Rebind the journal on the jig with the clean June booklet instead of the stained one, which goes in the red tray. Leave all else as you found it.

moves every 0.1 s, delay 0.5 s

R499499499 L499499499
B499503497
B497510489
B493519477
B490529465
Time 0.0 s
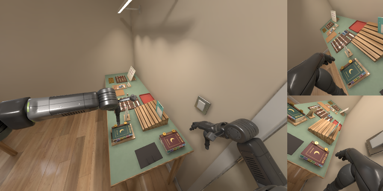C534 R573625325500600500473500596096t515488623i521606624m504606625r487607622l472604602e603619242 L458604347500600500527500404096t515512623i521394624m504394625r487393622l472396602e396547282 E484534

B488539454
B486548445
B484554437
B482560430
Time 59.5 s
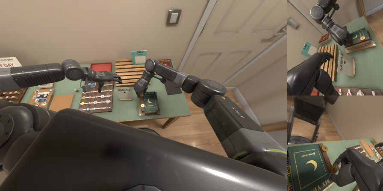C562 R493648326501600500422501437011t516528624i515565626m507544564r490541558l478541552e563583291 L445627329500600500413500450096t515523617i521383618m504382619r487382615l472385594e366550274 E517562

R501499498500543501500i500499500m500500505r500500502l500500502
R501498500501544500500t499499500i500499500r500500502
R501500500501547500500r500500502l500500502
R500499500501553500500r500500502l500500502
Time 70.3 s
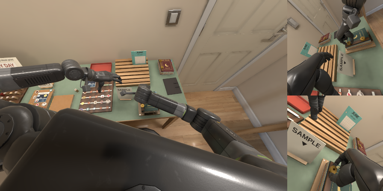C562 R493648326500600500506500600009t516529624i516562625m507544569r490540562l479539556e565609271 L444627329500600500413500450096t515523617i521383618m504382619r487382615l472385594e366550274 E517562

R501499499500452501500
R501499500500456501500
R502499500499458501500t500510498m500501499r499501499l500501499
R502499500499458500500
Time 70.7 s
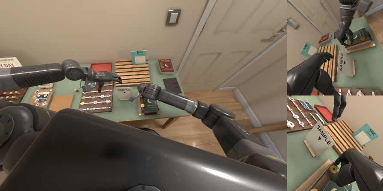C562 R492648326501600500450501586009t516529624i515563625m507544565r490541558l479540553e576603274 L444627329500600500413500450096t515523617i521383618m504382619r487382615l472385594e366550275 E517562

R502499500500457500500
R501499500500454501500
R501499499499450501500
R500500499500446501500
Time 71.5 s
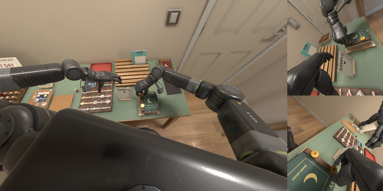C562 R493648326501600500404500473010t515529624i515562625m507545563r490542556l478542551e575585287 L444627329500600500413500450096t515523617i521383618m504382619r487382615l472385594e366550274 E517562

R502498499
hold
hold
hold
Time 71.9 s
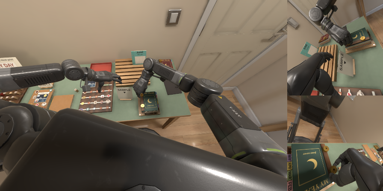C562 R493647326500600499436499423010t515529624i515562625m507545563r490542556l478542551e556582292 L445627329500600500413500450096t515523617i521383618m504382619r487382615l472385594e366550274 E517562

Rt502511497i502489497r500501500
hold
R502496499500501500500
R502492499500502501500
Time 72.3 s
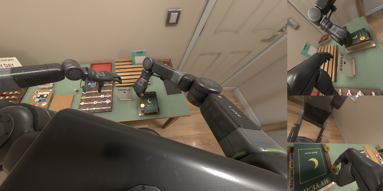C562 R493647326500600499437500422010t515529624i515562625m507545563r490542556l478542551e555582293 L445627329500600500413500450096t515523617i521383618m504382619r487382615l472385594e366550274 E517562

R510488500501510501500e522496501
R522486501501523500500e547497494
R539490502500536500500e567501484
R553497503500545501500e578505471
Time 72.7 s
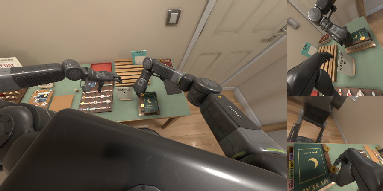C562 R493647326501600499437500422010t515529624i516563625m507545563r490543556l478542551e555582293 L445627329500600500413500450096t515523617i521383618m504382619r487382615l472385594e366550274 E517562

R563504503500550501500e579505460
R566507503500552501500t500510497i501490497e572502454
R563510503500551501500e559501453
R556515502500545501500e544500458
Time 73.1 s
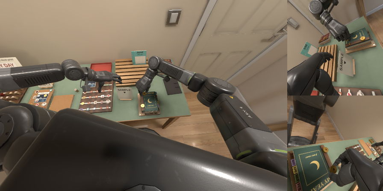C562 R499643327501600500421501438010t516529624i516563625m507545563r490543556l478542551e566581292 L445627329500600500413500450096t515523617i521383618m504382619r487382615l472385594e366550274 E517562

R545523502500536500500t501511497i502489497
R534532502499527500500
R524535501500519500500
R516532501500512500500
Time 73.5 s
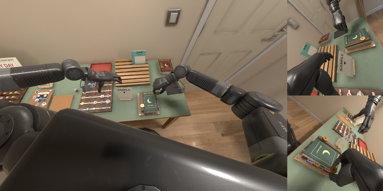C562 R524644329500600501400500505010t516529624i515563625m507545563r490543556l478542551e596582277 L444626329500600500413500450096t515523617i521383618m504382619r487382615l472385594e365550274 E517562

R509524500500506500500
R504515500
R501506500
R501504499
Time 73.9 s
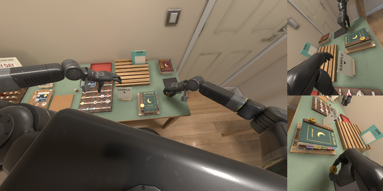C562 R541655330500600500414500551010t515529624i516563625m507545563r490543556l478542551e609584263 L444627329500600500413500450096t515523617i521383618m504382619r487382615l472385594e365550274 E517562

hold
hold
R501500500500500500500
hold
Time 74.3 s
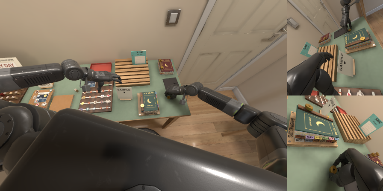C562 R544664330499600500419499558010t515529624i516562625m507545563r490543556l478542551e609588260 L444626329500600500413500450096t515523617i521383618m504382619r487382615l472385594e365550274 E517562

hold
hold
R501499500
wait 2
Rt502512497i501490497
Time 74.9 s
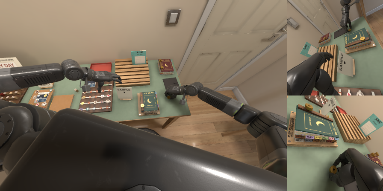C562 R544664330499600500419499558010t515529624i516562625m507545563r490543556l478542551e609588260 L444627329500600500413500450096t515523617i521383618m504382619r487382615l472385594e365550274 E517562

hold
Rt501506499i500495499
Rt499500500i501500500
Rt499499500i500501500
Rt499498500i500501500
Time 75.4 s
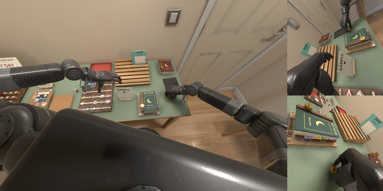C562 R544664330499600500419499558010t515529624i516562625m507545563r490543556l478542551e609588260 L444627329500600500413500450096t515523617i521383618m504382619r487382615l472385594e365550274 E517562

Rt500498500i500502500
Rt500497500i500503500
Rt500494500i500509500m500498503r500499502l500499503
Rt500496500m500498507r500498506
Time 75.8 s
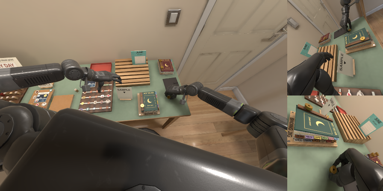C562 R544663330499600500419499558012t516528624i516563626m507545563r490543556l478542551e609588260 L444627329500600500413500450096t515523617i521383618m504382619r487382615l472385594e365550274 E517562

Ri499505500m500498507r500499505l501498506
Rm499500506l500499504
R501498499m499500505r500500502l500500503
R501496498m500500502r500500502l500500502
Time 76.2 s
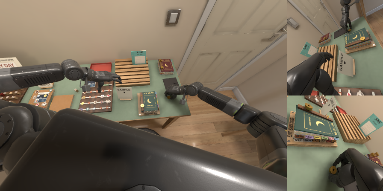C562 R544663330499600500419499558015t515526624i516565626m507545563r490543556l478542551e609588260 L444627329500600500413500450096t515523617i521383618m504382619r487382615l472385594e365550274 E517562

R499487497m500500502r500500502
R495474496500501500500r500500502
R486464492500502500500r500500502l501500501
R473462485500504500500
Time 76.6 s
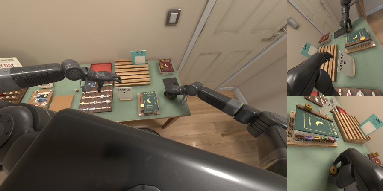C562 R544663330499600500419499558021t515522624i515572626m507543571r490541562l478540556e609588260 L444627329500600500413500450096t515523617i521383618m504382619r487382615l472385594e365550274 E517562

R460465479500506500500r500499501
R452468477500508500500r500499501l500499501
R447476475499510500500
R446488474499512500500
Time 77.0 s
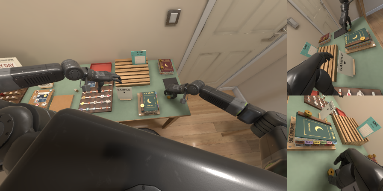C562 R542656329499600500419499559021t515521624i515573626m506543574r490541564l478540558e610586259 L444627329500600500413500450096t515523617i521383618m504382619r487382615l472385594e365550274 E517562

R444497473500513500500
R442501472500513501500
R449502476500512501500
R464501483500509500500
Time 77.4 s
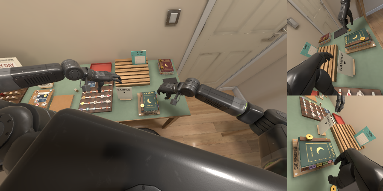C562 R525642321500600501425499566021t515521624i515573626m506543574r490540566l479539559e610585261 L444627329500600500413500450096t515523617i521383618m504382619r487382615l472385594e365550274 E517562

R480500490500505500500
R493500496500502500500
R500500499
hold
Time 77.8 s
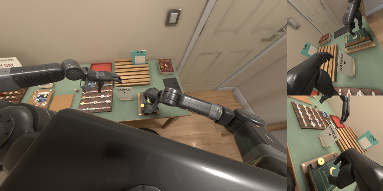C562 R502641310499600500438500578021t515521624i515573626m506543574r490540566l478539560e595598266 L444627329500600500413500450096t515523617i521383618m504382619r487382615l472385594e365550274 E517562

hold
hold
hold
R500500500
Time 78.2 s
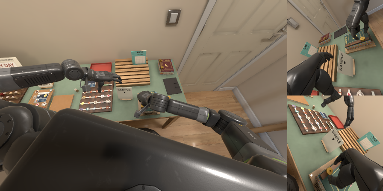C562 R494641307500600500444500583021t515521624i515573626m506543574r490540566l478539560e585604267 L444626329500600500413500450096t515523617i521383618m504382619r487382615l472385594e366550274 E517562

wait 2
R501499500
hold
R501500500500501500500e499498503
R501502500500506500500
R502505499500512500500
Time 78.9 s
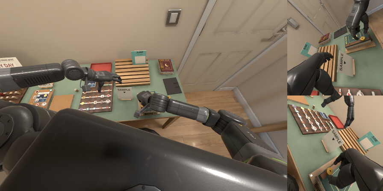C562 R494642307500600500443500582021t515521624i515573626m506543574r490540566l478539560e585604267 L444626329500600500413500450096t515523617i521383618m504382619r487382615l472385594e366550274 E517562

R501506499500516500500
R501507500501516500500
R501507500501515500500
R501507499500515500500
R501507500500516500500
R501506500500515500500
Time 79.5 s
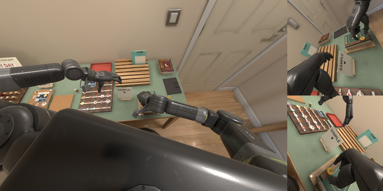C562 R494643307500600500451500587021t515521624i515573626m506543574r490540566l478539560e583605267 L444626329500600500413500450096t515523617i521383618m504382619r487382615l472385594e365550274 E517562

R501504500500509500500
hold
hold
R501499499500500500500t500503500i500496500
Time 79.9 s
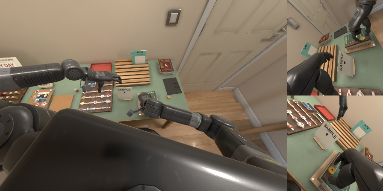C562 R494646307500600500471500596021t515521624i515573626m506543574r490540566l478539560e578611263 L444626329500600500413500450096t515523617i521383618m504382619r487382615l472385594e366550274 E517562

Rt500505500i500494500
R501500500i500494500
Rt500504500i500494500
R501500500t500504500i500495500
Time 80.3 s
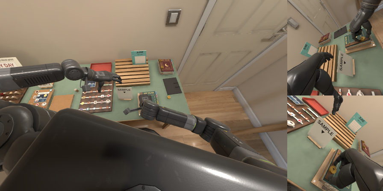C562 R494648307500600500485500599021t515521624i515573626m506543574r490540566l478539560e574614262 L444626329500600500413500450096t515523617i521383618m504382619r487382615l472385594e366550274 E517562

Rt500504500
Rt500502500i500496499
Rt500505499i501492498m500501499r500500498l500501499
Rt501509497i502488496m500500497r500500497l501500497
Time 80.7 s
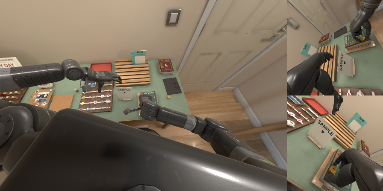C562 R494648307500600500485500599014t515526624i515567626m506543574r490540566l478539560e574614261 L444626329500600500413500450096t515523617i521383618m504382619r487382615l472385594e366550274 E517562

Rt501510497m500500497l501501497
Rt501510497i502488497m500500497r500500497
Rt501511497m500500497r500500497l501501497
R501499500500496500500m500500497e503496505
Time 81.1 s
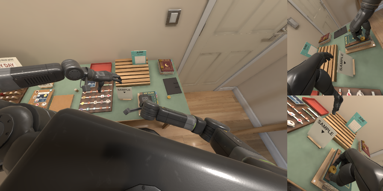C562 R494648307500600500485500599010t515528625i515564626m506543574r490540566l478539560e574614261 L444626329500600500413500450096t515523617i521383618m504382619r487382615l472385594e366550274 E517562

R501499500500477500500m500500497r500500497l500500498e521484510
R501499499500456500500t500510498i501489497m500500497r500501497l500500498
R501499499500444500500t500508498i501490497m500500497l500500498
R501500499499442500500t500507498i501491497m500500497r500501498l500501498
R501500500499448500500t500505499i501493498m500501498r500501499e520451532
R501499500499453501500t500504499i501494498m500501500l500501500
